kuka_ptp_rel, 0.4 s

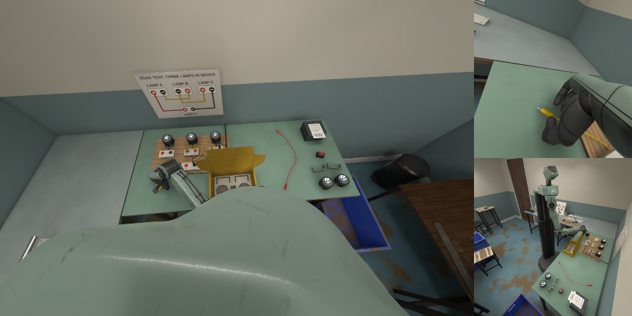R joints -61 9 93 20 -69 -15, 262 517 15, -18 4 -98, 21 98 0, 17, tips 22 31 128, 23 81 130, 8 52 89, -13 48 80. Torso joints 686. Base. Camera 94 21 850, 48 15 -86, 31 -95 0

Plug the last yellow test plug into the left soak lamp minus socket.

PTP_REL {A1 -0.40, A2 -0.33, A3 -2.87, A4 0.02, A5 3.20, A6 -0.36}
GRIP(10.1)
SET_thumb({thumb_x 0.5, thumb_y 3.3, thumb_z 0.1})
SET_index({index_x 0.6, index_y -6.0, index_z 0.1})
